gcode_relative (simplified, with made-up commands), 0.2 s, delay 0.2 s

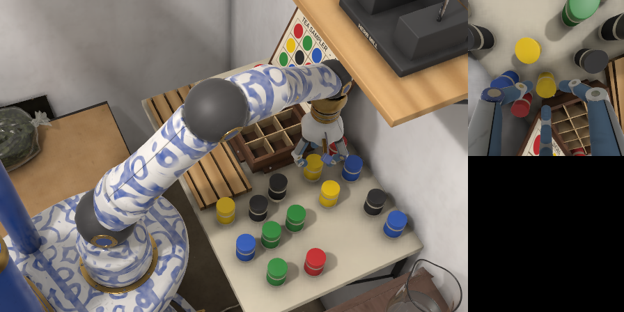R 535 -112 951, 0 0 -100, -31 95 0, 49, tips 0 -32 147, 28 16 147, -28 17 147. Base. Camera -131 -556 2054, 39 42 -82, 74 -67 1

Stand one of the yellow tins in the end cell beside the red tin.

G91 G1 X-0.1 Y0.2 Z-0.6 A0.0 B0.0 C0.0 S48.9
